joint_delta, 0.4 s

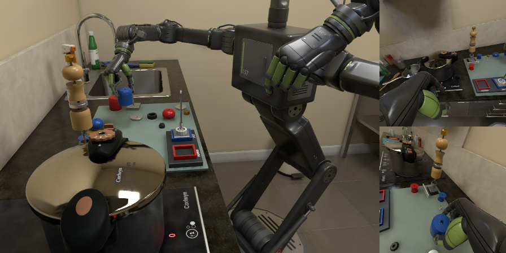R joints 93 59 -87 99 99 -56 23, 519 -192 143, -15 32 -94, 92 39 -1, 30, tips 15 16 124, 15 77 125, 7 44 64, -10 41 57, -21 41 52. L joints 124 96 -79 116 110 -89 34, 333 368 298, 1 -38 -92, -100 0 -1, 14, tips 15 -27 124, 15 -67 126, 6 -43 74, -10 -40 66, -22 -39 60. Torso joints 431. Base. Camera 747 791 487, -40 -80 -44, -89 45 0

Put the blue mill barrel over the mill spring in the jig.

R535444538569523454543485t503530493i504471492m500501499r499501499l500501499 L500501500501500500500501t500500500i500500500m500500500r500500499l500500500 B500500500
